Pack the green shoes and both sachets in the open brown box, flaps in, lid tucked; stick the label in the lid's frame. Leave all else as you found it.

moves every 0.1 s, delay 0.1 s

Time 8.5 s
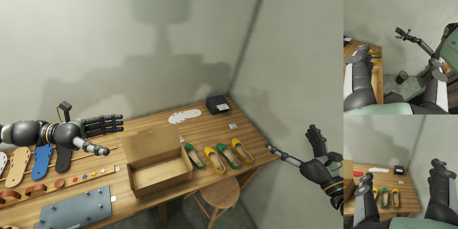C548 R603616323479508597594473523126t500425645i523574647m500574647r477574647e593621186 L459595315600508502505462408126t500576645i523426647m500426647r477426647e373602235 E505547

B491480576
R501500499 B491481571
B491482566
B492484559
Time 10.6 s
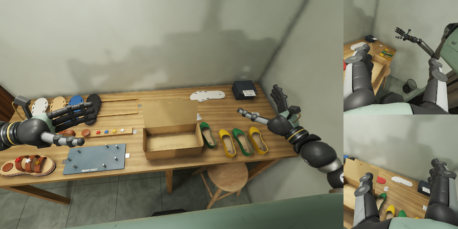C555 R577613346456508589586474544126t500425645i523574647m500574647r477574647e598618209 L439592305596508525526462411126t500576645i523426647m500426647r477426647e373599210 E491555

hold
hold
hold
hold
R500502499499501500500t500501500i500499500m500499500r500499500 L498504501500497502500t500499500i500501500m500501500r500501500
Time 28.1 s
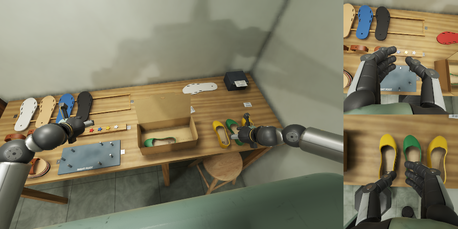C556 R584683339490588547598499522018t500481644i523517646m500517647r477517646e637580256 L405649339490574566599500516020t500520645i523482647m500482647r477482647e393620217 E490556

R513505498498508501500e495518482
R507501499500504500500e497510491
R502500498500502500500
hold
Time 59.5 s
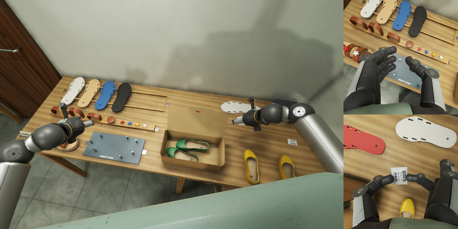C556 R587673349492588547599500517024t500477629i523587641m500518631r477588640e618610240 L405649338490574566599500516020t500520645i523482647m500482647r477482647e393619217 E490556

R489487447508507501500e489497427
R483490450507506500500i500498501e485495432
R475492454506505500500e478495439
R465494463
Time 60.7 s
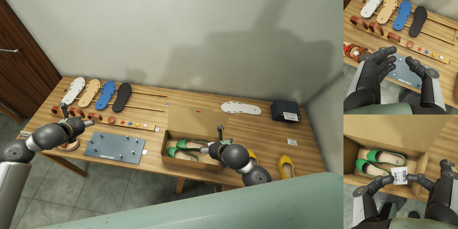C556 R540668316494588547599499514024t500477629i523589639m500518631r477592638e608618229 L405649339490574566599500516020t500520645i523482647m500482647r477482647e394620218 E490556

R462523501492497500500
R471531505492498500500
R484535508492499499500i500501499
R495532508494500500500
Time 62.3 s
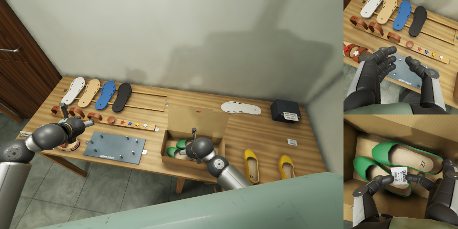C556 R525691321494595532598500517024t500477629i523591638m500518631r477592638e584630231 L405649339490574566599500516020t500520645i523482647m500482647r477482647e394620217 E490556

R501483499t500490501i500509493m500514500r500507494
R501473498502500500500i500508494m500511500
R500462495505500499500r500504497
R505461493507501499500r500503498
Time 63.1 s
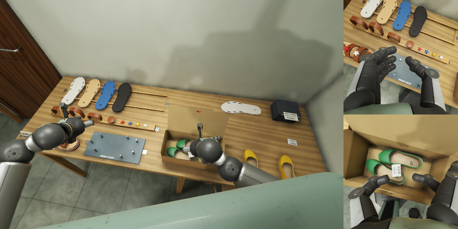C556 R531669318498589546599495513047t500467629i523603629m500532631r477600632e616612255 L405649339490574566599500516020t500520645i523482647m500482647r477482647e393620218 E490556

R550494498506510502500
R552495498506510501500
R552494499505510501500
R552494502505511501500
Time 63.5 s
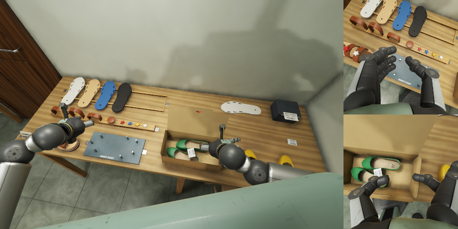C556 R553667318504584553600497497047t500467629i523603629m500532631r477603629e631594251 L405649339490574566599500516020t500520645i523482647m500482647r477482647e393620217 E490556

R552496502505510501500e522463486
R552497503504509501500e519463484
R546499503502508501500e515465490
R534501503500506501500e508481486
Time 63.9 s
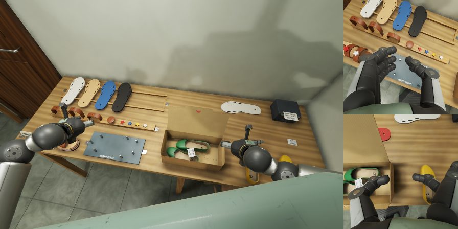C556 R575666319511581557598499482047t500467629i523603629m500532631r477603629e640577245 L405649339490574566599500516020t500520645i523482647m500482647r477482647e393619217 E490556

R527503504500504501500e498504467
R527504502499503501500e490518452
R531504503498503501500e479530444
R535506505497504501500e470540449
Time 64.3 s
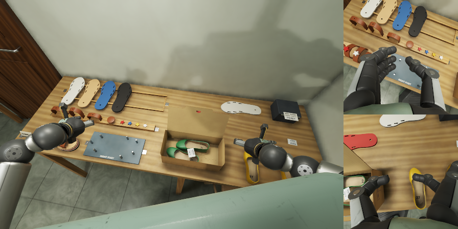C556 R588667321513582555597501477047t500467629i523603629m500532631r477603629e636583226 L405649339490574566599500516020t500520645i523482647m500482647r477482647e393620217 E490556

R538508507495504501500e465544463
R543512509493503502500e464545481
R547515510492503503500e470540500
R548516510492503503500e482529515
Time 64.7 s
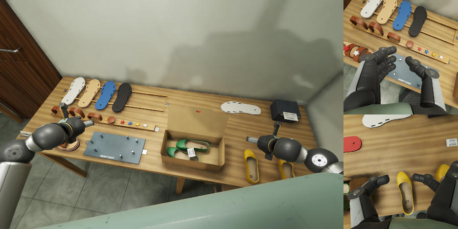C556 R606672325513587548596501472047t500467629i523603629m500532631r477603629e621602217 L405650339490574566599500516020t500520645i523482647m500482647r477482647e393620218 E490556

R549515510491502503500e488523525
R549514510491502502500e488522531
R549514510492503502500e487521536
R548514509492503502500e489517541
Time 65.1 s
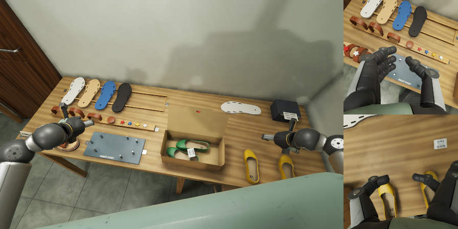C556 R628680329511592537595501468047t500467629i523603629m500532631r477603629e616611229 L405649339490574566599500516020t500520645i523482647m500482647r477482647e393620217 E490556

R548515510491503503500e499507545
R548516510491503502500e511493546
R549515509492503501500
R547513508493503502500
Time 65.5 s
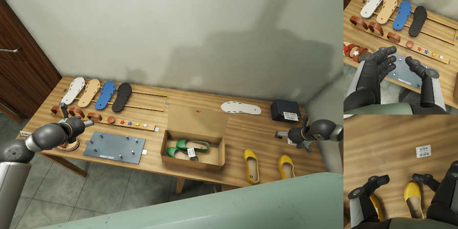C556 R649687333508597524593501464047t500467629i523603629m500532631r477603629e619610249 L405649339490574566599500516020t500520645i523482647m500482647r477482647e393620217 E490556

R542511506493503502500
R532508504495502501500
R520505501497501500500
R509502499498501499500
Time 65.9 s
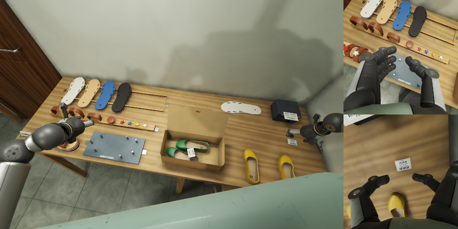C556 R664692336505599516592501462047t500467629i523603629m500532631r477603629e622601264 L405649338490574566599500516020t500520645i523482647m500482647r477482647e393620217 E490556

hold
R499499498
hold
R500500499500499500500
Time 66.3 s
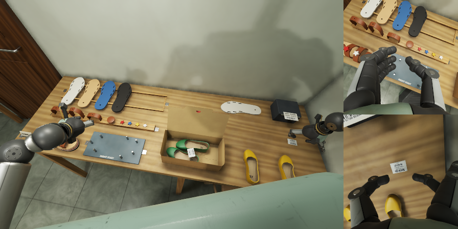C556 R666693337506599514592500461047t500467629i523603629m500532631r477603629e622601266 L405649339490574566599500516020t500520645i523482647m500482647r477482647e393620217 E490556

R499505500500496500500
R498511502500493500500
R497517503500491500500
R498520502500491499500
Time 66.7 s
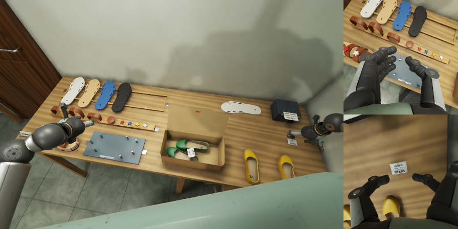C556 R665697338504599515595500468047t500467629i523603629m500532631r477603629e621600270 L405649339490574566599500516020t500520645i523482647m500482647r477482647e393620217 E490556

R499519501500494499500
R500515500
R500510499501499500500
R499507498
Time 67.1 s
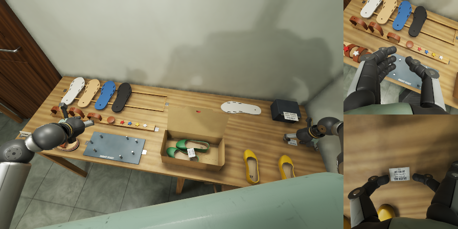C556 R665705338503599515597500476047t500467629i523603629m500532631r477603629e619599276 L405649338490574566599500516020t500520645i523482647m500482647r477482647e393620217 E490556

hold
Rr500499502
hold
hold
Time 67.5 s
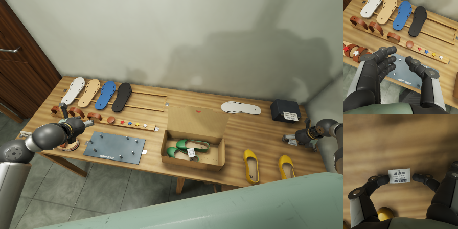C556 R665706339504599515597500476047t500467629i523603629m500531630r477604628e619600276 L405649339490574566599500516020t500520645i523482647m500482647r477482647e393620217 E490556

Rt500504501m500498501r500499501
R499500499500500500500t500507500m500496500
Rm500495500
Rt500505500m500495500
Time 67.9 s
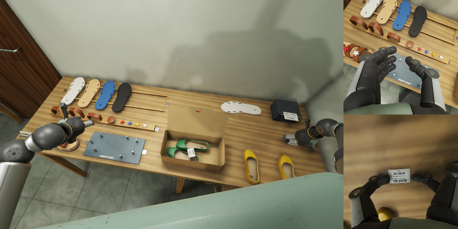C556 R666706339504599515597500476041t500471629i523603629m500529630r477603629e619600276 L405649339490574566599500516020t500520645i523482647m500482647r477482647e393620217 E490556

R498500498t500503500m500495500
Rt500500499i500499501m500498500r500499501
Rt500501499i500496503m500495499r500496504
Ri500493506r500493506
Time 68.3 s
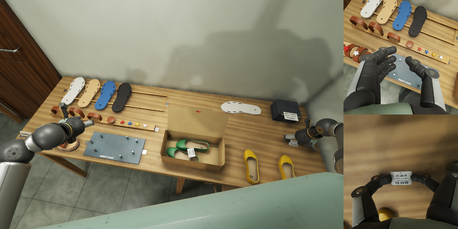C556 R665706339504599515597500476038t500472629i523602630m500528630r477603629e619600276 L405649339490574566599500516020t500520645i523482647m500482647r477482647e393620217 E490556

R499498498t500503499i500493505r500492507
R499489498502500500500i500494505m500495499
R498478499505500500500i500494505r500493506
R498469498507500499500t500503499i500493504m500495498r500494505
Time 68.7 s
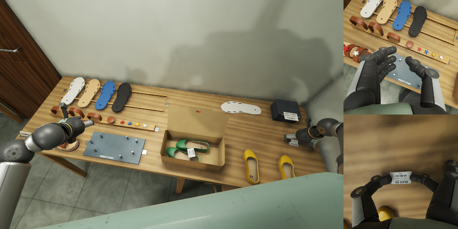C556 R665701338505598518597500476036t500473629i523595636m500526630r477596635e621601269 L405649338490574566599500516020t500520645i523482647m500482647r477482647e393620217 E490556

R498464497507500499500i500496503
R498461497507500499500
R496462498508500499500i500496502m500495499r500498501
R490464498508500499500i500498501
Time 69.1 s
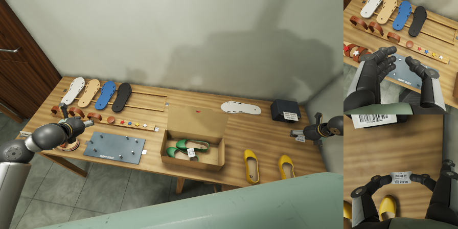C556 R665686338507596529597500476036t500473629i523590639m500526630r477592638e624603254 L405649339490574566599500516020t500520645i523482647m500482647r477482647e393620217 E490556

R481467497507499499500r500498501e500504469
R466478495505499499500t500504499i500497501r500496502e493509471
R451490494503499500500r500495503e486516473
R444496494503499500500e482518476
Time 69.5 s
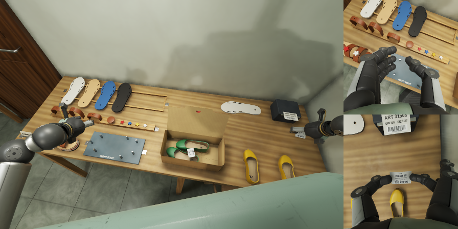C556 R651676336509593536597500477036t500473629i523585641m500526631r477588640e621607240 L405649339490574566599500516020t500520645i523482647m500482647r477482647e393620217 E490556

R445497494i500497502m500494498r500495503
R444497494502499500500t500503499i500498501m500495498r500497502
R445497494502499500500i500501500m500496498r500499500
R445498493502499500500t500502499i500503498r500502499
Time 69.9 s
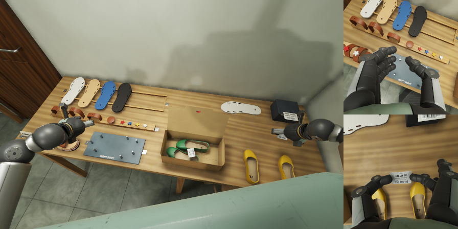C556 R628675334509592539597500477036t500473629i523583643m500526631r477584643e613614232 L405649339490574566599500516020t500520645i523482647m500482647r477482647e393620217 E490556

R445498493502499500500i500505497m500497499r500504498e468522488
R444497493502499500500i500504497r500505497e455528491
R443497493502498500500i500504498e444530492
R445497493502498500500e438526491
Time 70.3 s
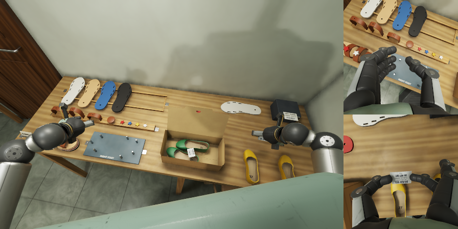C556 R604674331509590542598500479036t500473629i523588640m500526631r477588640e595625227 L405649339490574566599500516020t500520645i523482647m500482647r477482647e393620218 E490556

R445497494502499500500e449517485
R446497494502499499500i500501499r500502499e479502478
R447497493502499499500e511491476
R448497493503499499500e538482486
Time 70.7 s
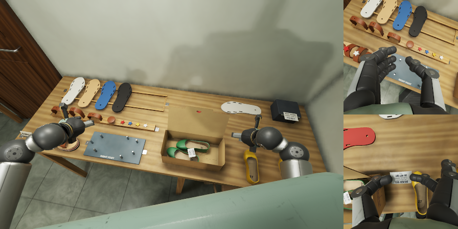C556 R581672329510589545598500480036t500473629i523590639m500526631r477591639e585627219 L405650339490574566599500516020t500520645i523482647m500482647r477482647e394620217 E490556

R449498494e559476505
R454499494502500500500e561475526
R457499494502500500500e554476543
R459498495502499500500t500503499i500499501m500495498
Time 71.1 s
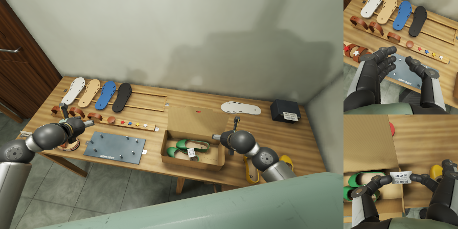C556 R559671327510587547598500481036t500473629i523590638m500526631r477591638e609617229 L405650339490574566599500516020t500520645i523482647m500482647r477482647e393620218 E490556

R461498494502499500500i500497502r500499501
R463498494502500500500i500495503m500494498r500498501
R462499494i500495503
R459499493501499501500i500495503
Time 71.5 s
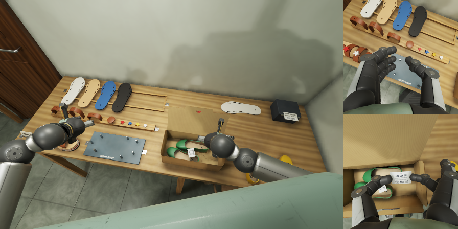C556 R543670325510586550598500481035t500473629i523587641m500526631r477589640e618608259 L405650339490574566599500516020t500520645i523482647m500482647r477482647e393620217 E490556

R456499493501499501500i500498501m500496499r500497501
R455504496500499500500
R455513499i500502499
R467525505496499501500t500502499i500504498r500501499
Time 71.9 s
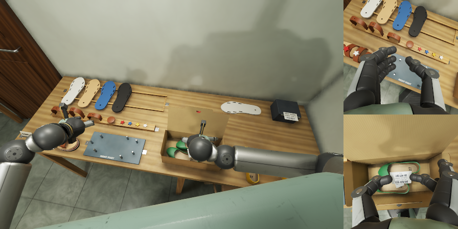C556 R524672324510586551598500482035t500473629i523585642m500526631r477586641e606611277 L405650339490574566599500516020t500520645i523482647m500482647r477482647e394620217 E490556

R482533511493499502500i500504498r500503499
R495534509494499501500i500504498r500504498e473531465
R501528507497499501500i500503498
R502521506t500503499
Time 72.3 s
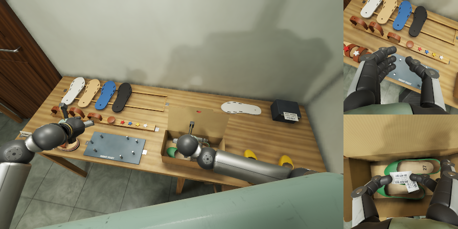C556 R519686329507590543599500483035t500473629i523589639m500526631r477589639e595623265 L405649338490574566599500516020t500520645i523482647m500482647r477482647e394620217 E490556

R502516504500500500500t500502499
R502509502
hold
hold
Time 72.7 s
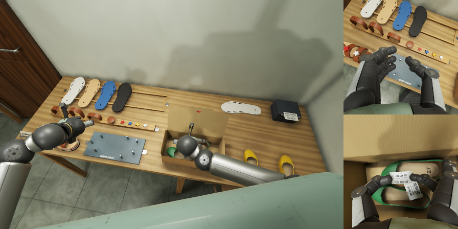C556 R519690330508590543598500483035t500473629i523590639m500526631r477590639e593624263 L405649339490574566599500516020t500520645i523482647m500482647r477482647e394620217 E490556

hold
hold
hold
R501499500
hold
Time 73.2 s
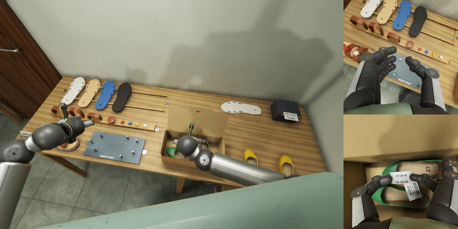C556 R519690330508590543598500483035t500473629i523590639m500526631r477590639e593624264 L405649339490574566599500516020t500520645i523482647m500482647r477482647e394620217 E490556

R501499499
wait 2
Ri500501500r500501499
R501497499t500500499i500504498m500499499r500504497
R501488499t500496500i500508494m500503499r500509494
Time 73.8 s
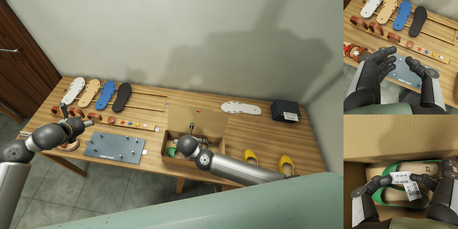C556 R519690330508590543598500483035t500473629i523591638m500526631r477590638e593624263 L405649339490574566599500516020t500520645i523482647m500482647r477482647e394620217 E490556

R500477498t500494500i500508493m500505500r500510493
R499465496501500500500t500494500i500508493m500506500r500509493
R502458493502500500500i500509492
R515460490504498499500i500508493
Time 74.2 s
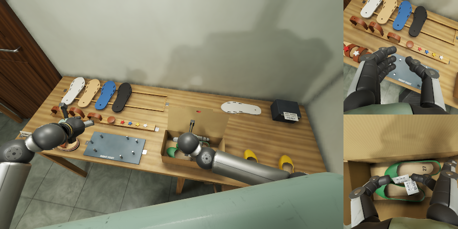C556 R519679329507589544599500483045t500468629i523597634m500530630r477601631e598620268 L405649339490574566599500516020t500520645i523482647m500482647r477482647e394620217 E490556

R531469488505496499500i500504496
R545479489505494499500i500503497
R552488491505493499500
R552492493505493499500i500502498e542473457
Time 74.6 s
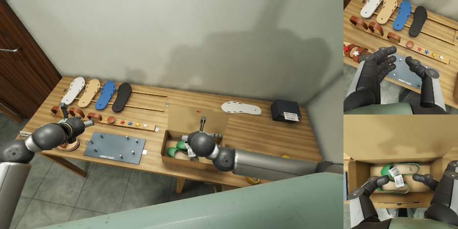C556 R534667325505586551599500490048t500467629i523600631m500532630r477602630e617607264 L405649338490574566599500516020t500520645i523482647m500482647r477482647e394620217 E490556

R548493494505493499500e537471454
R549493495505493499500e537461460
R553492495505493499500
R555491495505493498500
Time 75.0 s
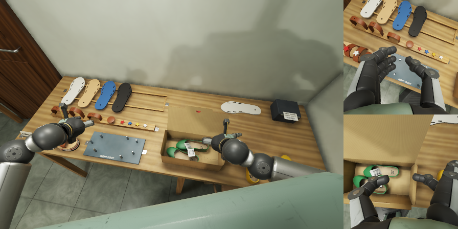C556 R556664324501582558600499500048t500467629i523599632m500532630r477602630e634589248 L405649339490574566599500516020t500520645i523482647m500482647r477482647e393620218 E490556

R555491496506492498500
R552491496506493499500
R547491496505493499500
R538492497504494499500
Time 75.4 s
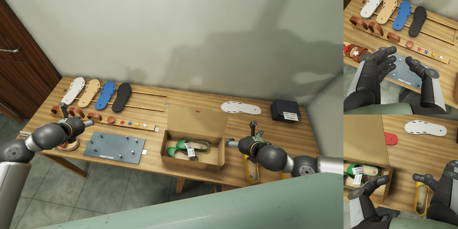C556 R578661321496577564599497510048t500467629i523599632m500532630r477602630e643553261 L405649339490574566599500516020t500520645i523482647m500482647r477482647e393620218 E490556

R527493498503496499500e495467520
R516496498502498499500e498487506 Le500499500
Re499498499
hold
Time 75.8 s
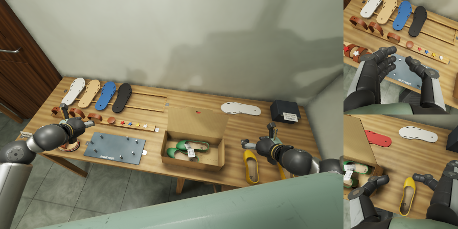C556 R589660320493575566599496516048t500467629i523599632m500532630r477602630e642544266 L405650339490574566599500516020t500520645i523482647m500482647r477482647e393620217 E490556

hold
hold
hold
hold
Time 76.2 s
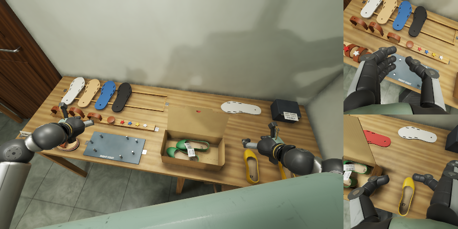C556 R588659321493575566599496516048t500467629i523599632m500532630r477602630e642544266 L405649339490574566599500516020t500520645i523482647m500482647r477482647e393620217 E490556

R499500498
hold
hold
hold
Rt500497504m500503504
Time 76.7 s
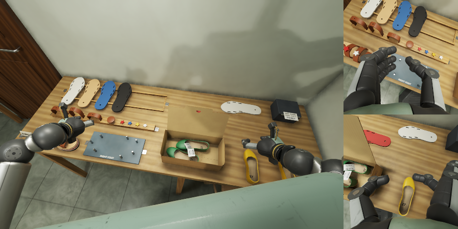C556 R588659321493575566599496516048t500467629i523599632m500532631r477602630e642544266 L405649339490574566599500516020t500520645i523482647m500482647r477482647e393620218 E490556

Rt500490511m500513512
Rt500472517m500528516
Rt500465514m500536512
Rt500467506m500525506
Rm500516500
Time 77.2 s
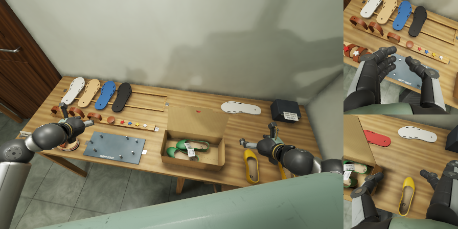C556 R588659321493575566599496516108t500438646i523599632m500564647r477602630e642544266 L405649339490574566599500516020t500520645i523482647m500482647r477482647e393620218 E490556

hold
hold
Rt500501500m500498500
Rt500500499
Rt500514505m500486505
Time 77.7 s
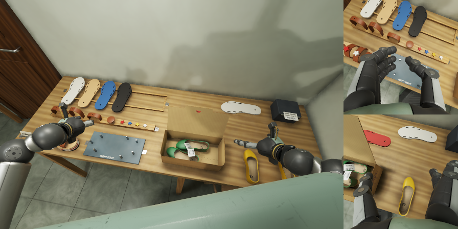C556 R588659321493575566599496516126t500426645i523599632m500572647r477602630e642544266 L405649339490574566599500516020t500520645i523482647m500482647r477482647e393620218 E490556

Rt500522507m500486504
Rt500522507m500486504
Rt500516504m500485503
Rm500485502
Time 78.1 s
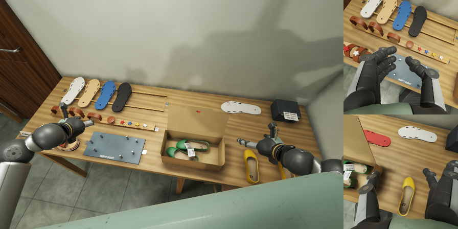C556 R588659321493575566599496516094t500445652i523599632m500557651r477602630e642544266 L405649339490574566599500516020t500520645i523482647m500482647r477482647e393620218 E490556

Rt500505500m500485501
Rt500505500m500487501
Rt500505500m500489500
Rt500506499m500491499
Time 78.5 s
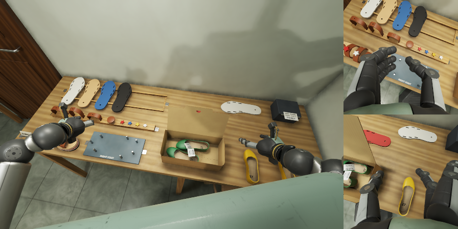C556 R588659321493575566599496516072t500451652i523599632m500540653r477602630e642544266 L405649339490574566599500516020t500520645i523482647m500482647r477482647e393620218 E490556

Rt500507499
Rt500508499m500495499 B500500499
Rt500509498m500495498 B497502491
Rt500509498 B491505475
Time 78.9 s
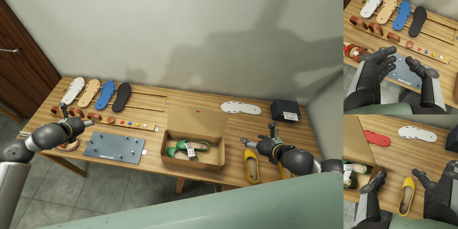C556 R588659320493575566599496516056t500459651i523599632m500533651r477602630e642544265 L405649338490574566599500516020t500520645i523482647m500482647r477482647e393620217 E490556

Rt500509497m500496498 B484509458
Rt500509497m500496498 B480512444
Rt500509497m500495498 B477513437
Rt500509496m500495498 B477514435
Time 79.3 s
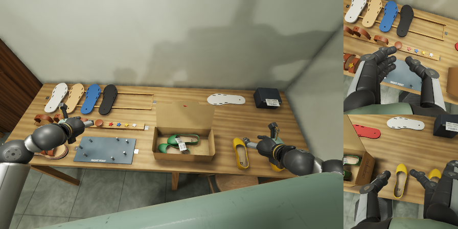C556 R588659320493575566599496516040t500469648i523599632m500527649r477602630e641544266 L405649338490574566599500516020t500520645i523482647m500482647r477482647e393620217 E490556

Rt500506497m500496498 B478513439
B482511448
B487508462
B493504479
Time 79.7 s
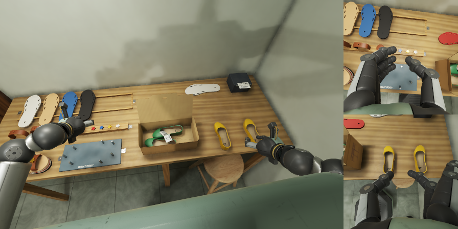C556 R588659321493575566599496516030t500475645i523599632m500523647r477602630e642545267 L405649339490574566599500516020t500520645i523482647m500482647r477482647e393620219 E490556

hold
hold
hold
hold
